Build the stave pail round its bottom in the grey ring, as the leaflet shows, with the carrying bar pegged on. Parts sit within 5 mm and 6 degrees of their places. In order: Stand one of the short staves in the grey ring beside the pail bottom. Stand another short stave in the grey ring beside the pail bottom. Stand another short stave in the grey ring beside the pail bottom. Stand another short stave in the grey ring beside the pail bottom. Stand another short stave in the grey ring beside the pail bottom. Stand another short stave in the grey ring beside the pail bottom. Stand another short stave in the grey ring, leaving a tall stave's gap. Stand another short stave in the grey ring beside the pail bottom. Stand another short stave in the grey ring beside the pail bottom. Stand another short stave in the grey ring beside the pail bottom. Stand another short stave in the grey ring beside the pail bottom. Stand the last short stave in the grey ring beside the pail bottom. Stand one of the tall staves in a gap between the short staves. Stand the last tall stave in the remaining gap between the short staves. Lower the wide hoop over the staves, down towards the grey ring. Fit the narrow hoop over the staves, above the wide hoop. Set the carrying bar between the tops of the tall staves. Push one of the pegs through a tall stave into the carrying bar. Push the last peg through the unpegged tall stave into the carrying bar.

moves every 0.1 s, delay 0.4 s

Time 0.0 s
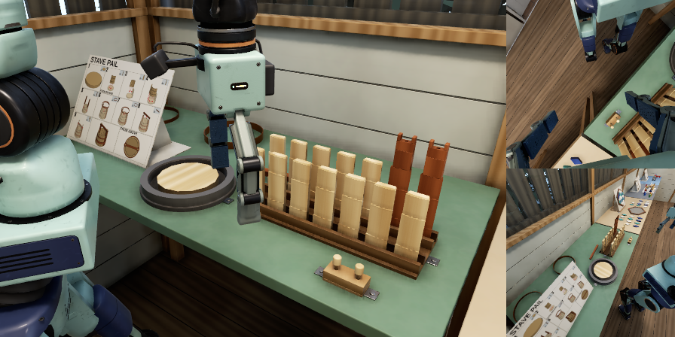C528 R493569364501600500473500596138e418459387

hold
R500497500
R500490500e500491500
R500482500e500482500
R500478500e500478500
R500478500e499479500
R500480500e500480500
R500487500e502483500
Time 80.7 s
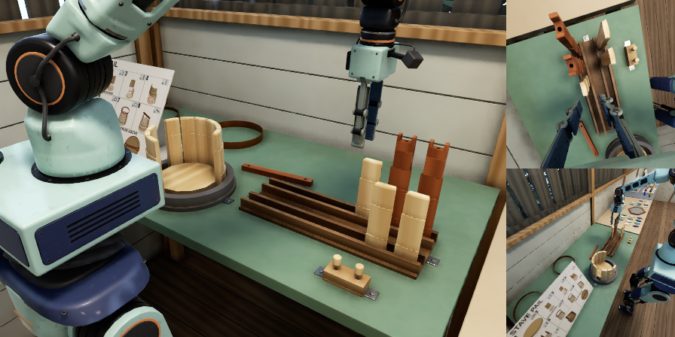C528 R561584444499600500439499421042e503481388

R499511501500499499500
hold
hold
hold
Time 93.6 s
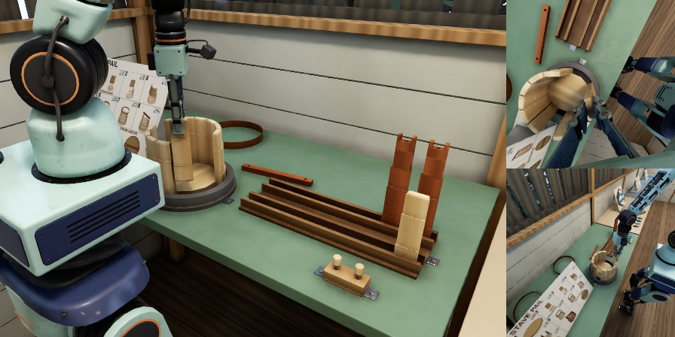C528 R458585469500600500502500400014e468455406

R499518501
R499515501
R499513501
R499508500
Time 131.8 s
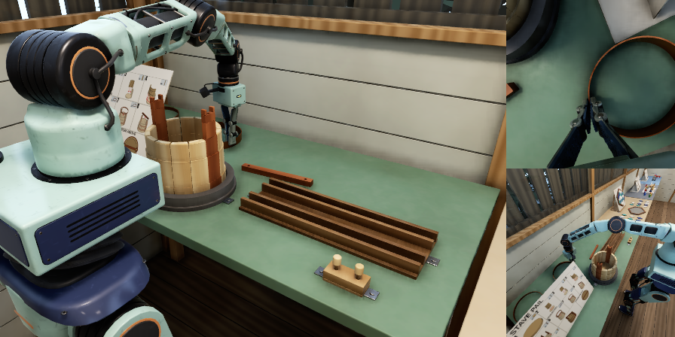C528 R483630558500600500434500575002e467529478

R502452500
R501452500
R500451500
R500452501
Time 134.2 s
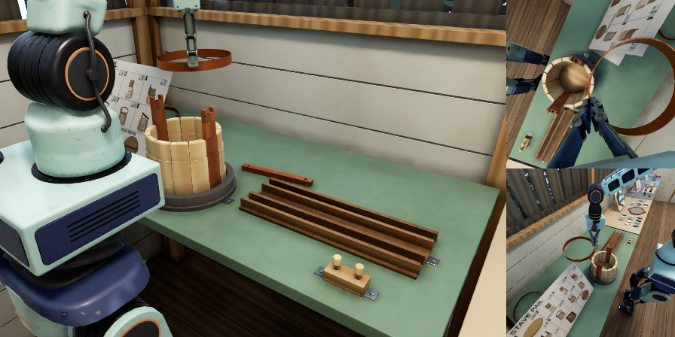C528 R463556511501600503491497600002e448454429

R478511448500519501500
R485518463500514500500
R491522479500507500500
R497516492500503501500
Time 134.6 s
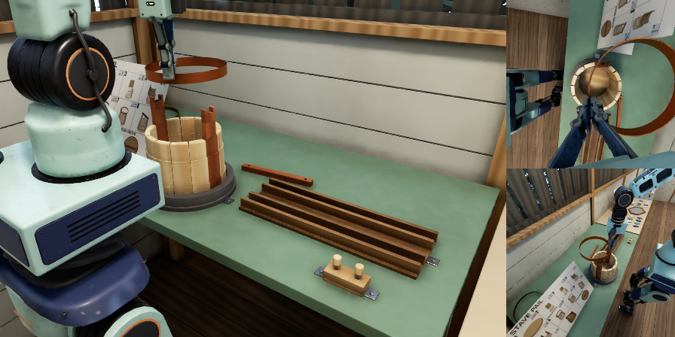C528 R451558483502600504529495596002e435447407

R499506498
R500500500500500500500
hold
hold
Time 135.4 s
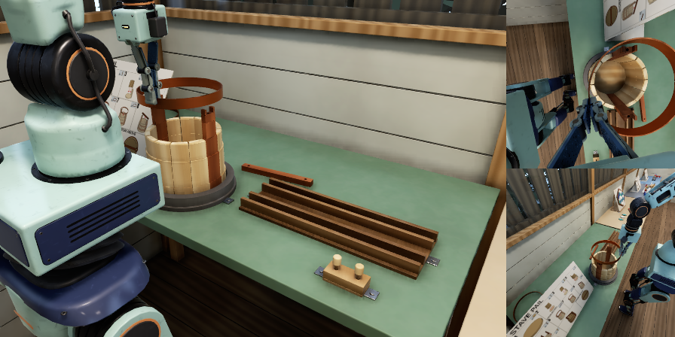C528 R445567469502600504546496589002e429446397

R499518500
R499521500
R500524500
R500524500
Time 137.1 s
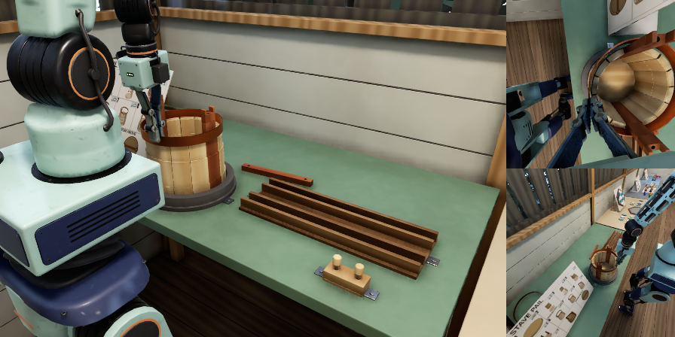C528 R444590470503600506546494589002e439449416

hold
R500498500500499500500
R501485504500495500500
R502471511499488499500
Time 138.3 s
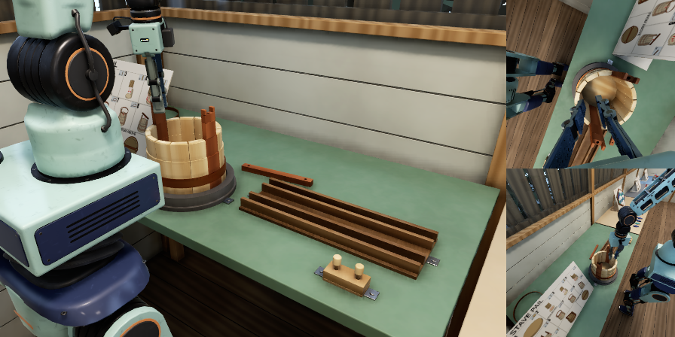C528 R446575482502600506500494600026e438448413

R505506545499449499500
R504511545499449499500
R504516545500449499500
R504519544500449499500
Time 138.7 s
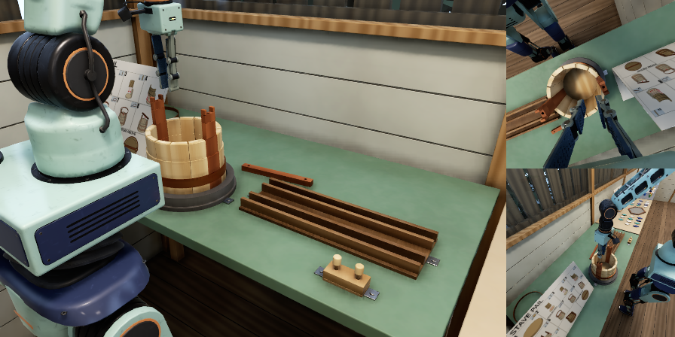C528 R448568503501600503424499565026e447453426

R504522544500449500500
R504524545500450500500
R504525545500449500500
R504525545501449500500
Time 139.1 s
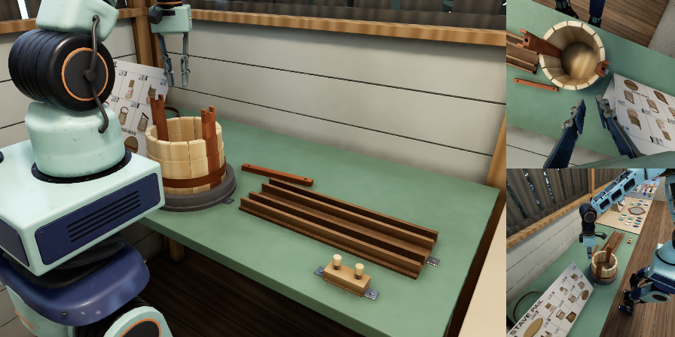C528 R451571521501600502400501503026e459465443

R504525545501449500500
R504524544501450499500
R503522538501456499500
R502517530501465500500
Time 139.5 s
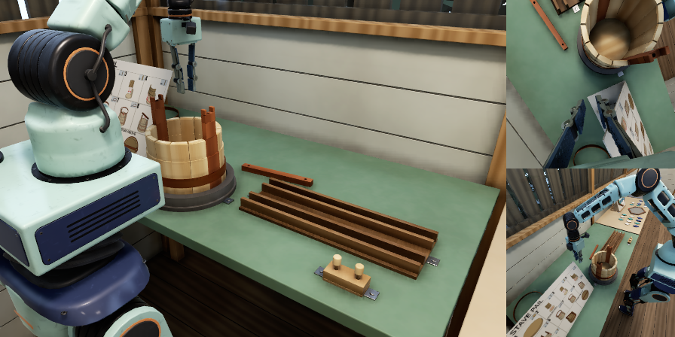C528 R453580540500600500425500434026e466484460

R501509518501480500500
hold
hold
hold
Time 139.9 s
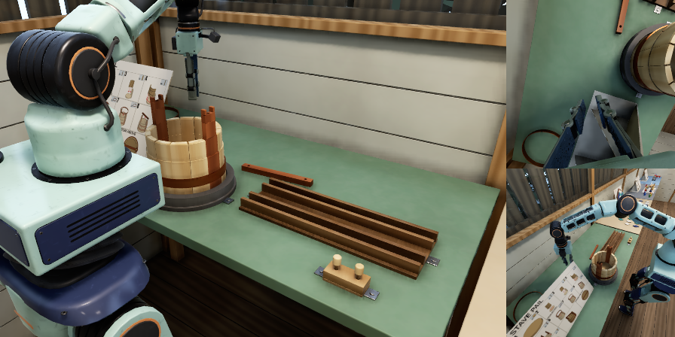C528 R455591558499600499491499400026e463507475

hold
hold
B500501500
B500504500
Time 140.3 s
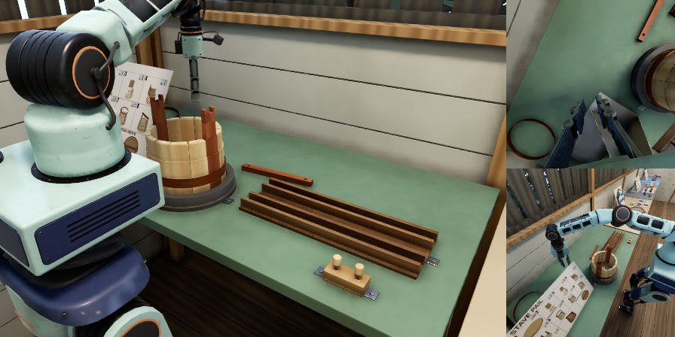C528 R456594565499600500516500401026e460514478

B501508500
B502513500
B502517500
B503521500
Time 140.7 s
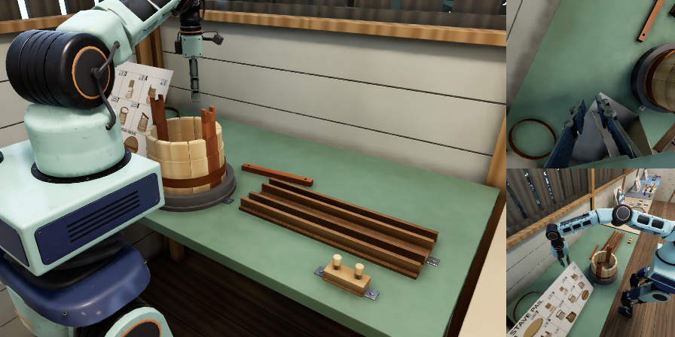C528 R456594565500600500516500401026e460513478

B503525500
B503529500
B504531500
B504533500
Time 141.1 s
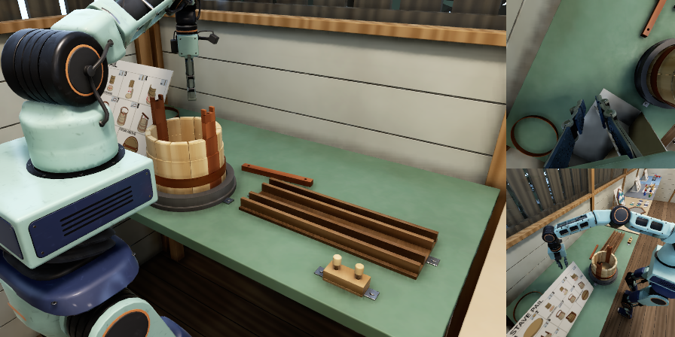C528 R452594569499600500516500401026e456513482

B505535499
B505537499
B505538500
B504538500
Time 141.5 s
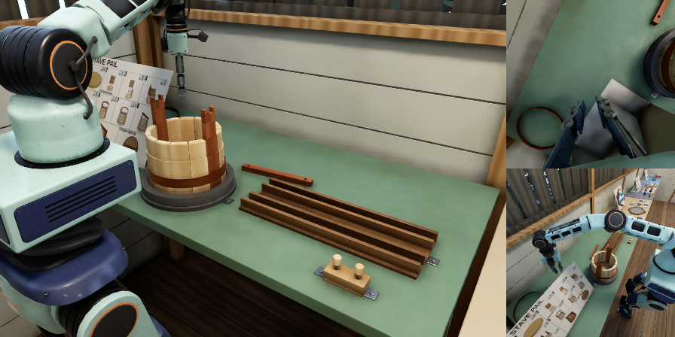C528 R442594578500600500516500401026e447513490

B504537500
B504536500
B505535500
B504532500
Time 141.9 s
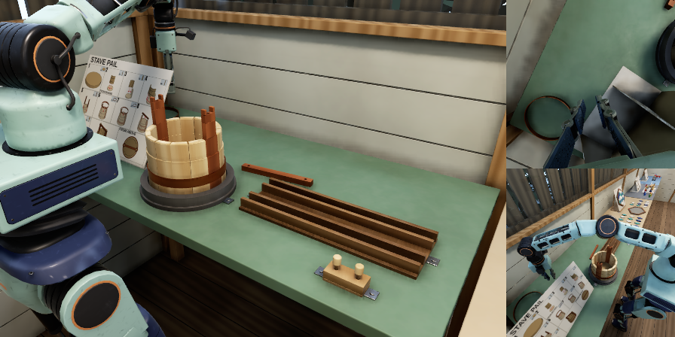C528 R431594590500600500515500401026e436513501

B504530500
B503527500
B503524500
B502520500
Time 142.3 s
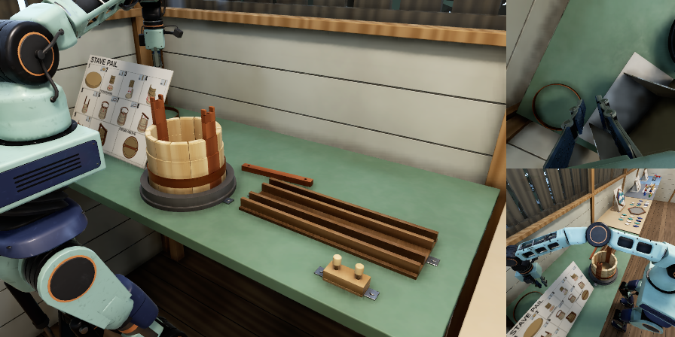C528 R420594601500600500515500401026e425513513

B502516500
B502511500
B501506500
hold
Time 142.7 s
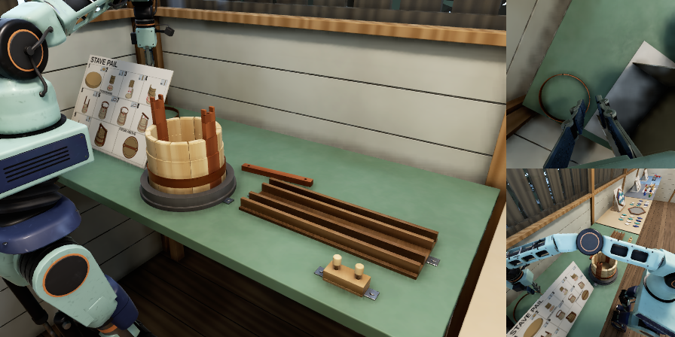C528 R412594609500600500515500401026e416513521

hold
hold
hold
R500503500
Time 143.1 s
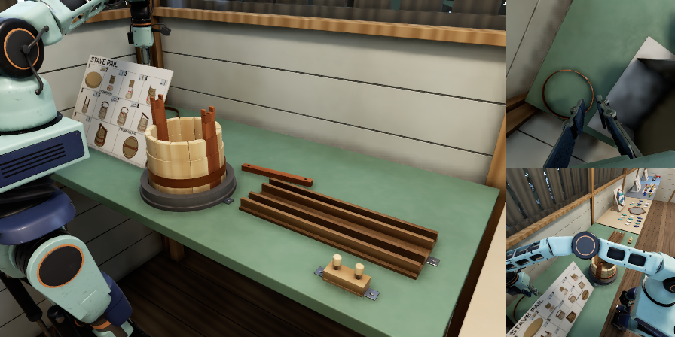C528 R409594612500600500515500401026e412513525

R500516500
R501533500
R501548500
R501555500
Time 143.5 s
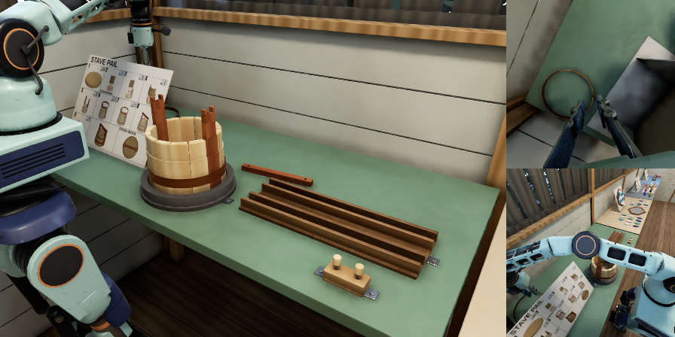C528 R409594612500600500515500401026e413513525

R501549500
R500538500
R500521499501499499500
hold
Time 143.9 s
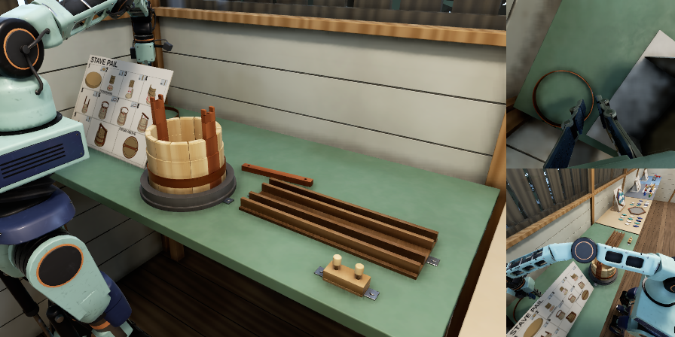C528 R409610612499600499515500401026e413519526

hold
hold
R496509498
R493517496
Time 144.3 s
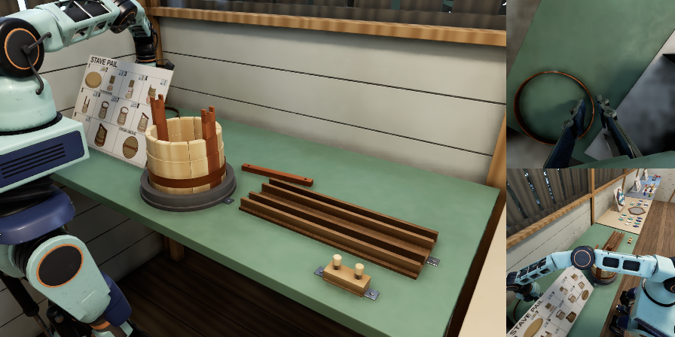C528 R409624611500600500516500401026e412528528

R494521497
R498518500
R500512500
hold
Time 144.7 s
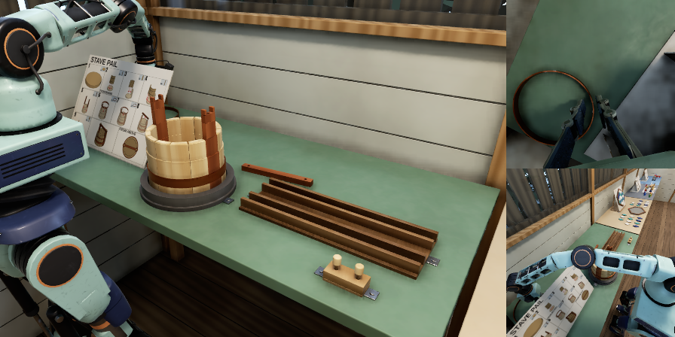C528 R408626611500600500516500401026e412528528

hold
hold
R501500500500500500474
hold
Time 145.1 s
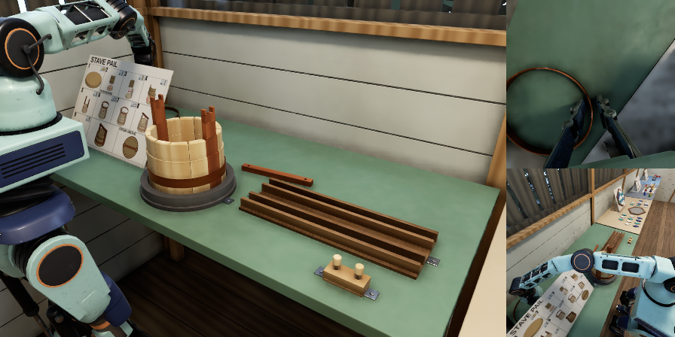C528 R407633611500600500516500401026e411532528

hold
hold
hold
hold
hold
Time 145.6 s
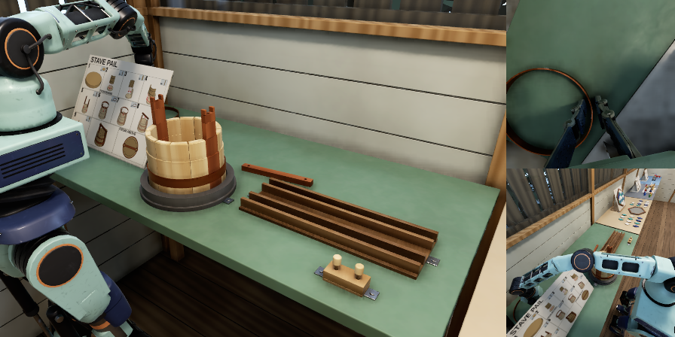C528 R408632610500600500516500401016e412532528

hold
Re492494502
Re487492504
Re486492504
R500500499e488493504
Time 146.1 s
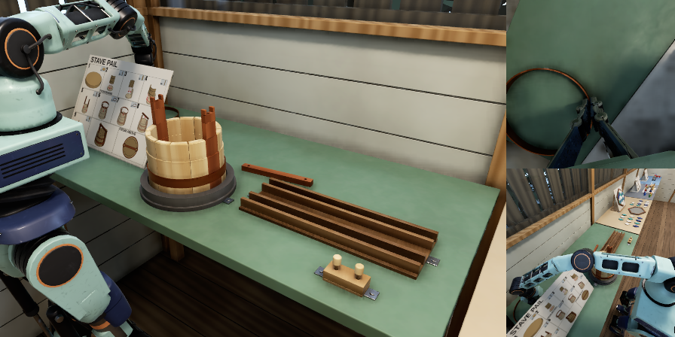C528 R408632610500600500516500401002e412532528

Re488493503
R500499500e488495503
R500487500e491487501
R500470500
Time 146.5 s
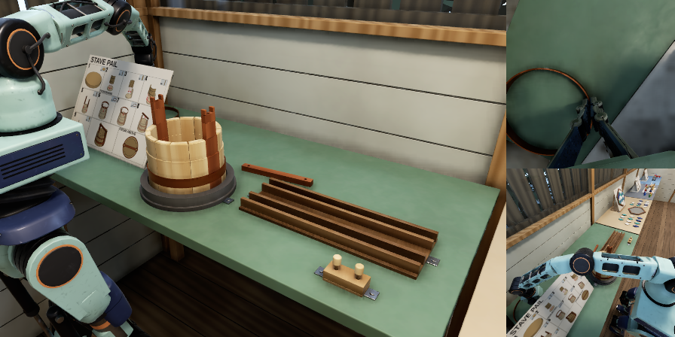C528 R408632611500600500516500401002e407530529

R500456500
R500450500
R500448500
R501448500
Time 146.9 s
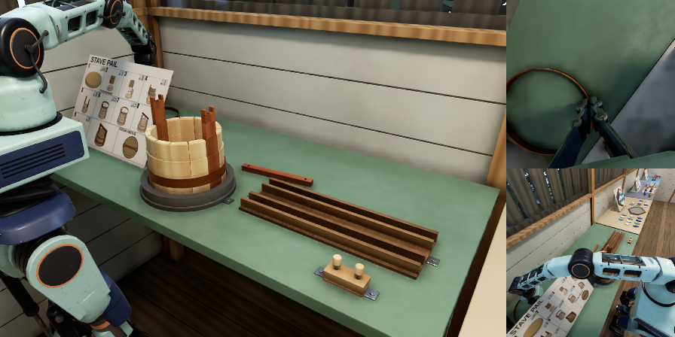C528 R407631610500600500516500401002e403526530

R502446496499501500500
R503445490
R506443482500502500500
R508441474500503500500
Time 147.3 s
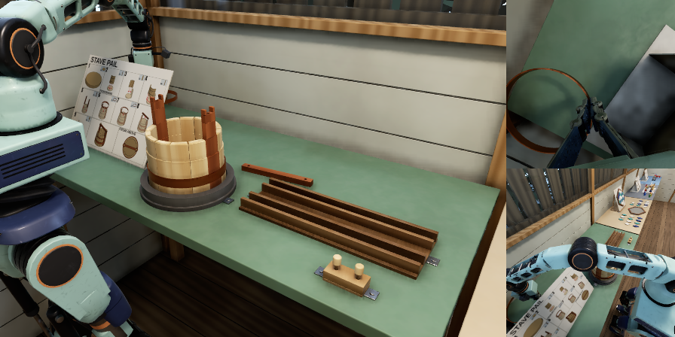C528 R407610610500600501516500401002e403512527

R510442468500503501500
R511445465500503501500
R514451458500504500500
R515459451500505500500
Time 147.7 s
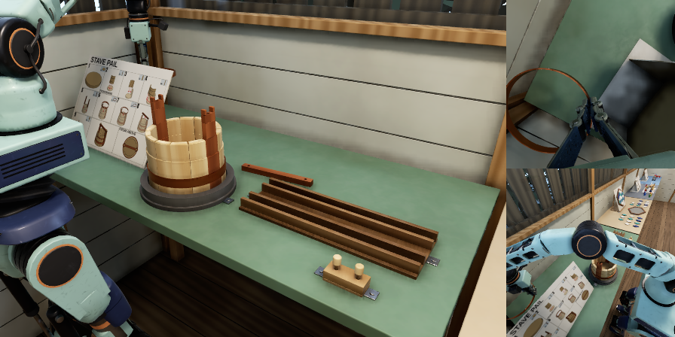C528 R409586606501600500515500401002e404496521

R517471444500505500500
R520481439499505500500
R521492437499506500500
R520500436499506501500
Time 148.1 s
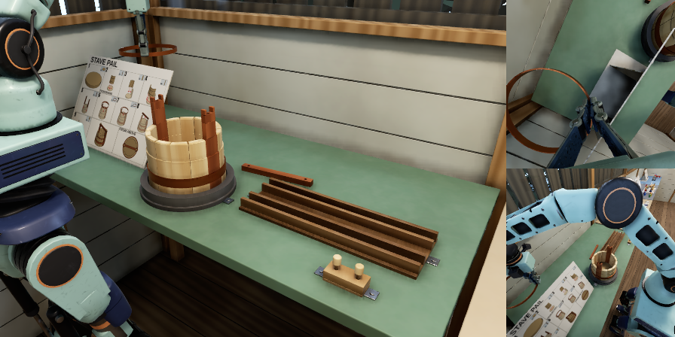C528 R413563590500600501509501400002e406474504

R520503436500506501500
R521504436500506500500
R521504435500506500500
R520504436499506500500
